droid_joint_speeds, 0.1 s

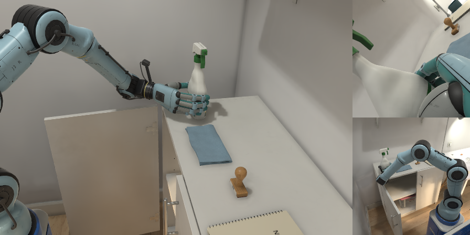R joints -48 7 49 82 83 -78 45, 886 341 439, 99 14 -9, 14 -99 0, 92, tips 19 1 148, 24 111 149, 4 111 149, -15 114 145, -33 116 126. Camera 605 -694 992, 16 84 -53, 98 -18 1

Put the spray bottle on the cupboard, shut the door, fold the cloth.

[0.00, 0.00, 0.00, 0.00, 0.00, 0.00, 0.00, 0.32, -0.020, -0.230, 0.050, 0.000, 0.130, 0.010, -0.010, 0.070, 0.010, 0.000, 0.030, 0.000, 0.000, 0.000, 0.000]
